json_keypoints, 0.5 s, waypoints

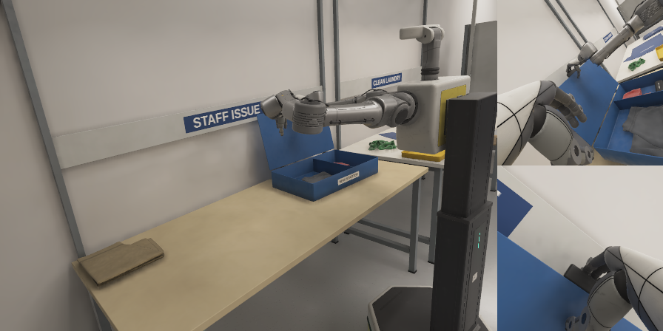R 997 -111 1251, 67 0 -74, 74 -1 67, 52, tips 13 17 134, 25 87 136, 7 84 136, -11 85 131. L 574 356 1242, 27 -33 -91, -58 70 -42, 39, tips 14 -23 134, 25 -78 135, 7 -79 135, -12 -79 131. Base. Camera -600 1390 1549, 79 -54 -29, -59 -80 -11
{"right": {"points": [916.6, -110.1, 1340.4, 969.9, -110.4, 1227.0, 1023.4, -110.9, 1275.0], "thumb": [13.1, 17.5, 134.2], "index": [25.4, 87.1, 135.5], "middle": [6.8, 83.9, 135.6], "ring": [-11.4, 84.7, 131.4]}, "left": {"points": [542.3, 395.2, 1350.9, 557.4, 376.7, 1229.7, 591.6, 335.5, 1254.6], "thumb": [14.0, -23.2, 134.3], "index": [24.9, -78.3, 135.4], "middle": [6.6, -78.5, 135.2], "ring": [-11.8, -79.2, 131.3]}, "base": [0.0, 0.0, 0.000]}

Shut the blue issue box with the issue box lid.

{"right": {"points": [877.8, -109.8, 1351.2, 935.2, -110.2, 1242.1, 978.1, -110.5, 1279.5], "thumb": [13.4, 29.0, 132.0], "index": [24.5, 80.3, 134.5], "middle": [6.3, 80.6, 134.6], "ring": [-11.2, 79.6, 131.3]}, "left": {"points": [542.3, 395.0, 1351.1, 557.3, 376.6, 1229.8, 591.6, 335.3, 1254.7], "thumb": [13.5, -23.1, 134.3]}}
